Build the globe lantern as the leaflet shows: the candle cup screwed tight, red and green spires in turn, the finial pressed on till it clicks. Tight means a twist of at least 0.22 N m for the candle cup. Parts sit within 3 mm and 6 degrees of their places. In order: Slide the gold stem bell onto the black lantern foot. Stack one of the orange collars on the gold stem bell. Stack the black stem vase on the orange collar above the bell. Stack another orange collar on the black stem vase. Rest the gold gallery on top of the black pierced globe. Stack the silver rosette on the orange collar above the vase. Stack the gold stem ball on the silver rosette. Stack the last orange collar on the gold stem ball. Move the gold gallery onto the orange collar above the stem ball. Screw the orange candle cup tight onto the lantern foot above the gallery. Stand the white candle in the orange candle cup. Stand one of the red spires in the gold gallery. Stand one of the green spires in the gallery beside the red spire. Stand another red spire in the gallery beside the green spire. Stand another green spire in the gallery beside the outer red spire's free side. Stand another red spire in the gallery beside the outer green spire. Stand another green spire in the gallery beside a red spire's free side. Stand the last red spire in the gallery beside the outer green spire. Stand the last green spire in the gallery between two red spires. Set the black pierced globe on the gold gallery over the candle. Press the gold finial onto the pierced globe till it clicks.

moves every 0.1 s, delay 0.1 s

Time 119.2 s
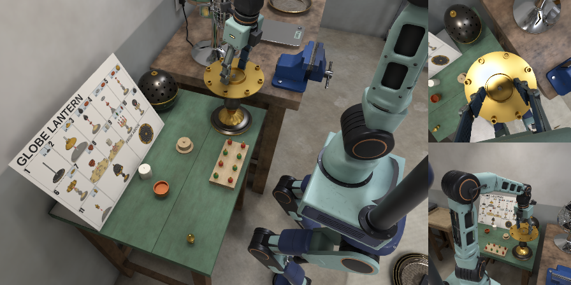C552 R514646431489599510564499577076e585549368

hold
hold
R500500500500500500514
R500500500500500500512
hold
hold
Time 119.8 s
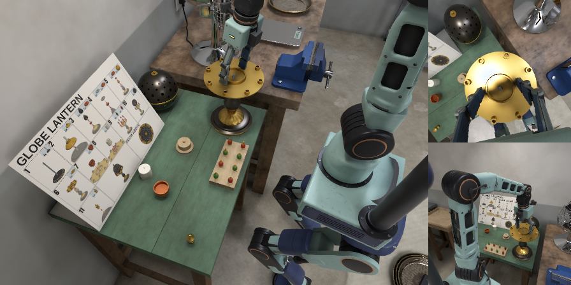C552 R514646431489599510564499577088e585549368

R499496498
R497487495
R490484486500498500500
R480489472500496500500
R471494461500493499500
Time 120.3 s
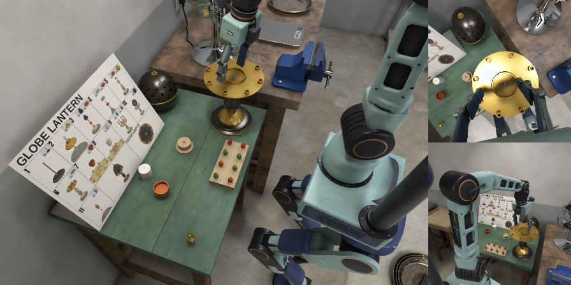C552 R509641424489599510561499579088e586549368

R468496457499490498500
R468499456499487498500
R469503456499486498500
R469507457499486498500
R469513458499485498500
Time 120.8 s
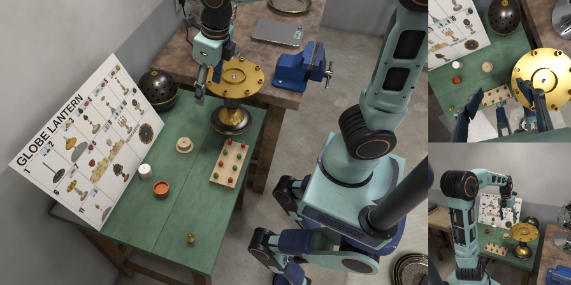C552 R491641400491599506541498591088e577550366

R470519460499484498500
R471524461498484498500e469507490
R472529462498484498500
R474532464499484498500
R476534467499485499500
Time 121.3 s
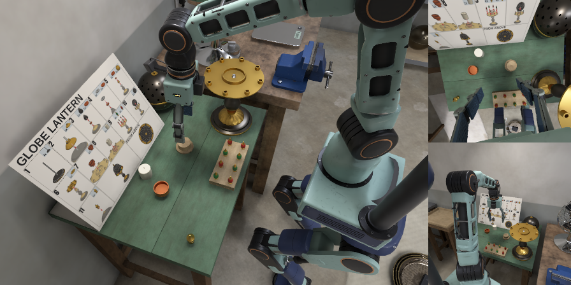C552 R474657377496600502509498600088e560555361

R475535467499485499500
R476536468499486499500
R477536469499488499500
R479535472499490499500
R483530478500492500500
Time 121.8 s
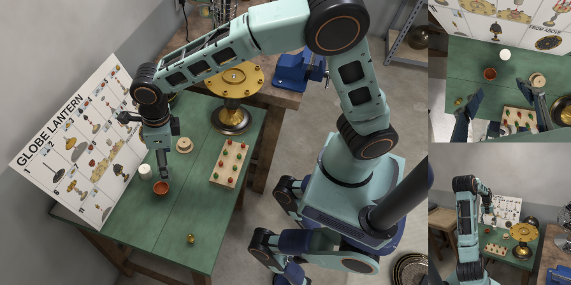C552 R461677361499600500485499599088e541564356

R488524484500495500500
R494517491499498500500
R498511496499499501500
hold
R500501500
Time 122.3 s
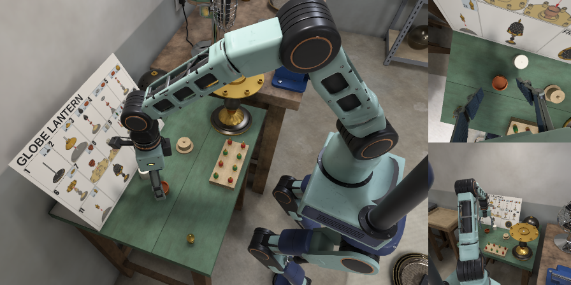C552 R459684357499600500482500598088e535568355

hold
hold
R500505501500500500473
R500512501
R500517500
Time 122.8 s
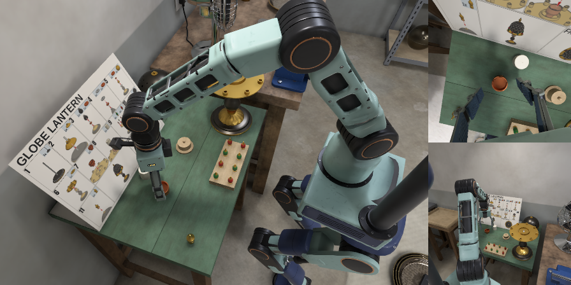C552 R459687357499600500482500598077e534569355

R500517500501501499500
R500513500
R500509500500500500500
R500504500
hold
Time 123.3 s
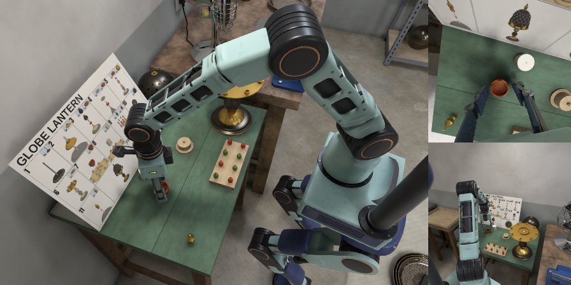C552 R459693357500600501482499598061e531572354

R500500500
hold
R500500500500500500476
hold
hold
hold
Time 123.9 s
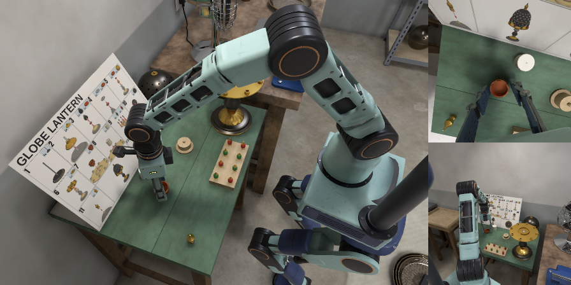C552 R459693357500600501482499598045e531572354

hold
hold
R500499500
R500490501
R501479502
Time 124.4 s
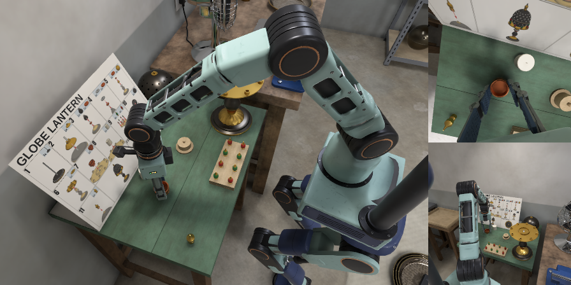C552 R459691357500600501482499598045e532571354

R504467506500497500490
R508460512500494500500
R515458519500492500500
R520460525500490500500
R522463529500488499500
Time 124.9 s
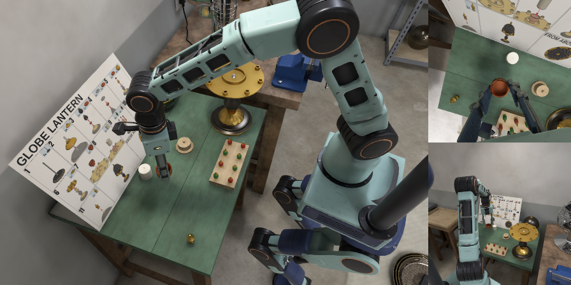C552 R465670365498600500471499596045e545562359

R522464531500486499500
R523464531501485499500
R524465531501485499500
R524467532500485499500
R524470533500485499500
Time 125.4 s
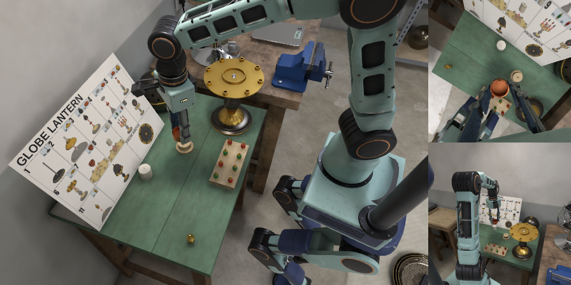C552 R479649384499600500443499582045e561554366

R526474535500484499500
R527477537501484500500
R527481538501485500500
R529484539500485499500
R530489540500486499500
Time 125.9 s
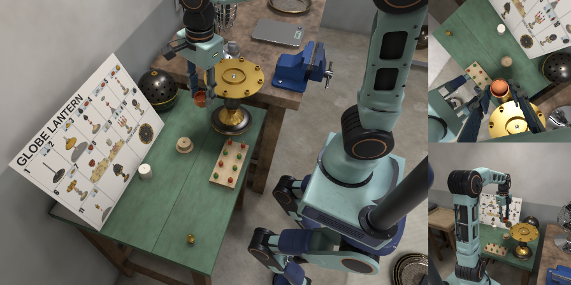C552 R494639403499600500423499564045e574551368

R530493540500487500500
R530497541501488500500
R529499541501489499500
R525501535501491499500
R520501527500494500500
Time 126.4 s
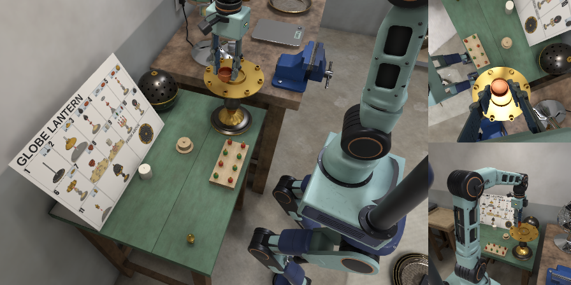C552 R511637426499600500410499544045e578550370

R515500519500496500500
R510500513
R504500506
hold
hold
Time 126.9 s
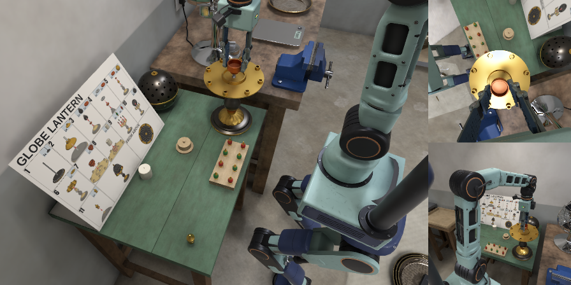C552 R515637431499600500409500542045e578550371

hold
R500504500501500500500
R500507500
R500508500
R500506501
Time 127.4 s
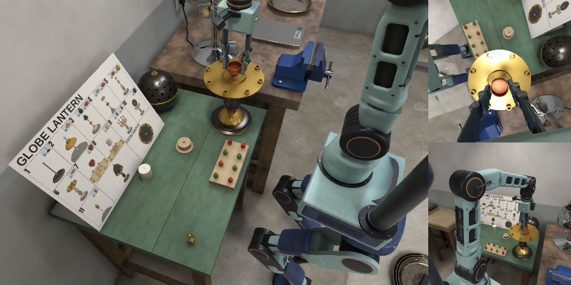C552 R515640431500600501409499542045e578550371

R500504501
R500501501
hold
hold
R500501501500523500500
R500501501500547500500
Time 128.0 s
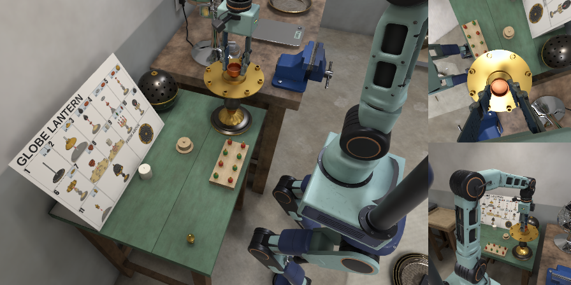C552 R515641430500600501416499554045e578550372

R500501501500555501500
R500501501500555501500
R500501501500555500500
R500501501500555500500
R500501501500556500500
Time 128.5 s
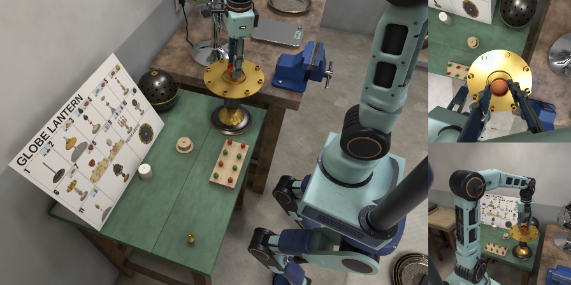C552 R515641430500600501514499599045e578550371

R500501501499555501500
R500501501499555501500
R500501501499554501500
R500501501499555501500
R500501501499555501500
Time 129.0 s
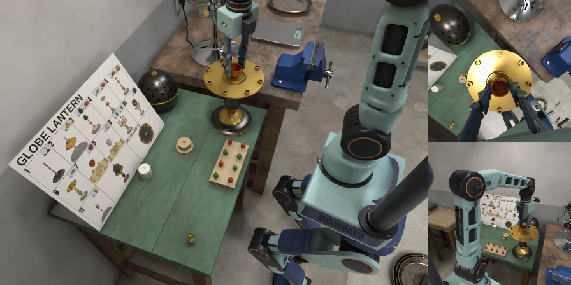C552 R515641430500600501589499546045e578550371

R500501501499554501500
R500501501499555501500
R500501501500555501500
R500501501500555501500
R500501501500556501500e499500496
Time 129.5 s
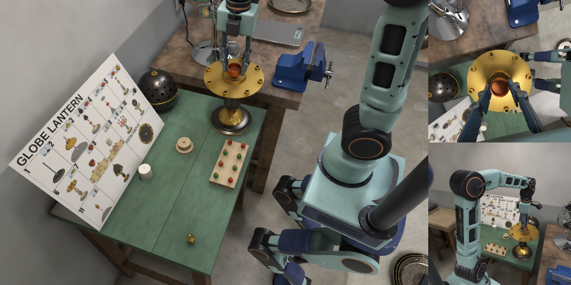C552 R515641430500600500585500448045e577550371

R500501501500555501500
R500501501500554501500
R500501501500554501500
R500501501500555500500
R500501501500551500500
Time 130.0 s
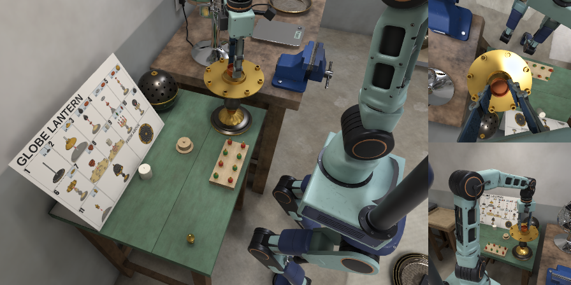C552 R515641430499600500497500400045e576550370

R500501501500531500500
R500501501500511500500
hold
hold
R500500500
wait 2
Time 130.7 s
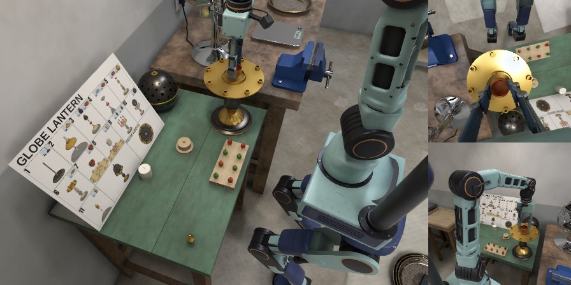C552 R515641430499600501469501405045e577550370

hold
R500500500500500500514
R500500500500500500511
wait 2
R500500500500499500500
R500501501500482500500
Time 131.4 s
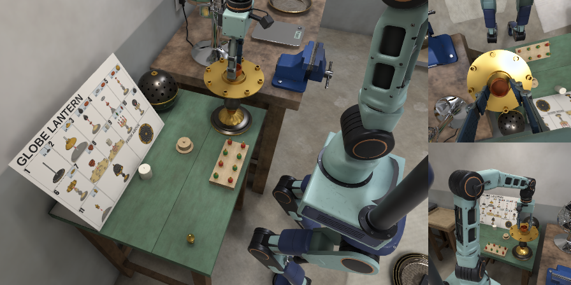C552 R515641430499600501470501405056e577550370

R500501501500461500500
R499500500501452500500
R500500500501450500500
R501500500500449500500
R500500500500450500500
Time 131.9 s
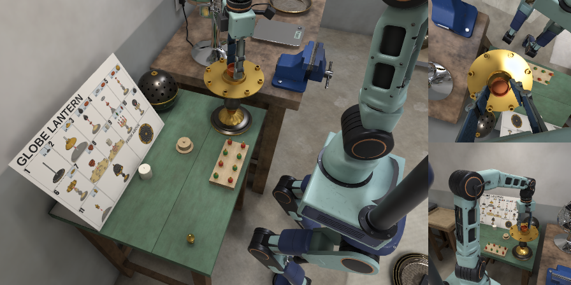C552 R515641431499600501552501415056e577550370

R500500500501449500500
R500500500501449500500
R500500500500449500500
R500500500500450499500
R500500499501450499500
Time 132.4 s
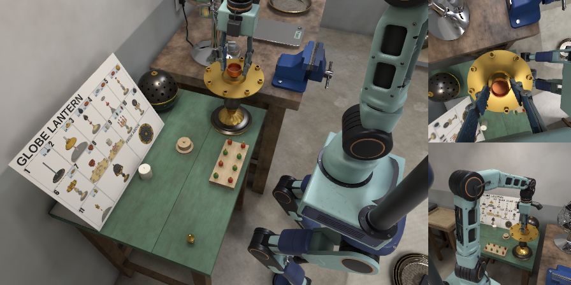C552 R515641431499600501600501495056e577550371

R500500500501449500500
R500500500500450500500
R500501500500449500500
R500500500500449500500
R500500500501449500500
